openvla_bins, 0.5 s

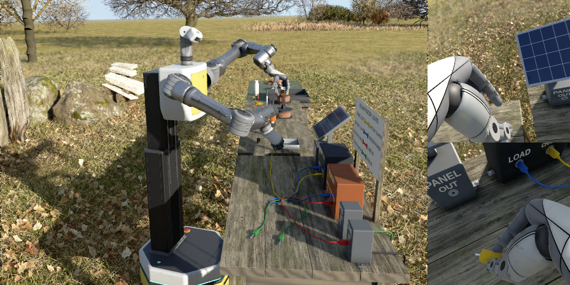R 350 24 2269, 18 53 83, 64 58 -50, 2, tips 16 37 134, 17 62 135, 7 48 68, -11 46 60. L 394 -284 2391, 7 100 6, -98 8 -19, 17, tips 15 -27 134, 16 -74 135, 7 -47 80, -11 -44 71. Base. Camera 812, -2 -96 -29

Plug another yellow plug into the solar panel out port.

162 126 135 151 188 162 0 128 128 128 128 128 128 128 128 128 128 128 128 128 128 128 128 128 128 41 128 128 128 128 128 128 128 128 128 128 128 128 128 128 128
